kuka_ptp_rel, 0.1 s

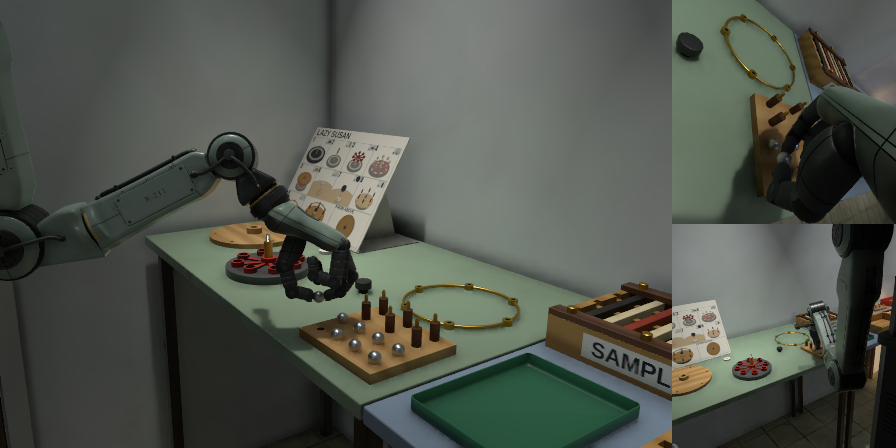R joints 29 -1 118 -13 -79 3, 480 -270 52, -8 -16 -98, 79 -61 4, 5, tips 22 37 129, 25 70 130, 8 53 81, -13 49 72. Torso joints 610. Base. Camera -20 -947 380, 60 77 -23, 79 -62 1

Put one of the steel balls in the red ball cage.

PTP_REL {A1 -2.72, A2 0.27, A3 0.47, A4 -0.09, A5 -0.92, A6 0.81}
GRIP(0.0)
